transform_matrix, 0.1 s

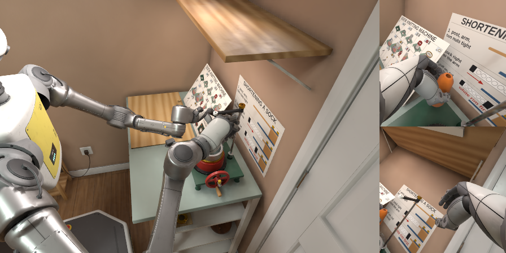R 679 -199 404, 71 29 -64, 60 24 77, 35, tips 14 25 134, 25 77 135, 7 76 135, -11 44 71. L 818 62 180, 65 -48 -59, -60 -80 -1, 39, tips 14 -23 134, 26 -77 135, 6 -80 135, -11 -47 60. Base. Camera 345 -651 898, 30 69 -66, 93 -37 4
right matrix: -0.374 0.597 0.710 0.679 0.927 0.243 0.285 -0.199 -0.002 0.765 -0.644 0.404; gripper: 0.035; thumb: 0.014 0.025 0.134; index: 0.025 0.077 0.135; middle: 0.007 0.076 0.135; ring: -0.011 0.044 0.071
left matrix: 0.471 -0.600 0.646 0.818 -0.359 -0.800 -0.481 0.062 0.806 -0.005 -0.592 0.180; gripper: 0.039; thumb: 0.014 -0.023 0.134; index: 0.026 -0.077 0.135; middle: 0.006 -0.080 0.135; ring: -0.011 -0.047 0.060
base: 0.000 0.000 0.000

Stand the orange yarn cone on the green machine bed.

right matrix: -0.374 0.596 0.710 0.679 0.927 0.243 0.285 -0.199 -0.003 0.765 -0.644 0.404; thumb: 0.014 0.025 0.135; index: 0.025 0.076 0.135; middle: 0.006 0.076 0.135
left matrix: 0.472 -0.600 0.647 0.818 -0.358 -0.800 -0.481 0.062 0.806 -0.005 -0.592 0.160; gripper: 0.025; thumb: 0.013 -0.037 0.131; index: 0.025 -0.072 0.134; middle: 0.006 -0.071 0.132
